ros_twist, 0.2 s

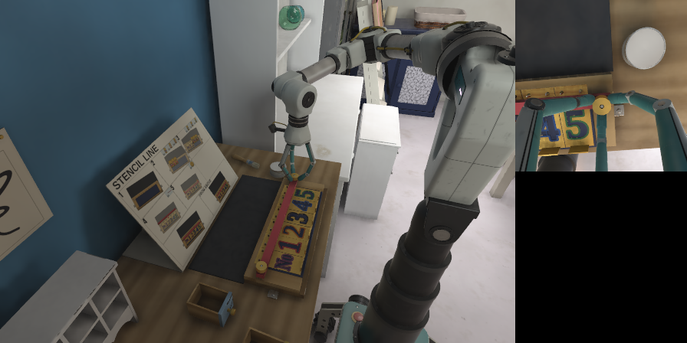R 400 -191 54, -1 0 -100, -49 -87 0, 21, tips 0 -17 198, 16 9 199, -13 9 199. Base. Camera 176 634 716, 32 -73 -60, -92 -39 -2

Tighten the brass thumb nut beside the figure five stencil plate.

twist: {linear: {x: 0.001, y: -0.002, z: 0.000}, angular: {x: -0.01, y: 0.01, z: -2.00}}
gripper: {position: 0.006}
thumb: {thumb_x: 0.000, thumb_y: 0.000, thumb_z: 0.000}
index: {index_x: 0.000, index_y: 0.000, index_z: 0.000}
middle: {middle_x: 0.000, middle_y: 0.000, middle_z: 0.000}
cmd_vel: {linear: {x: 0.000, y: 0.000}, angular: {z: 0.00}}
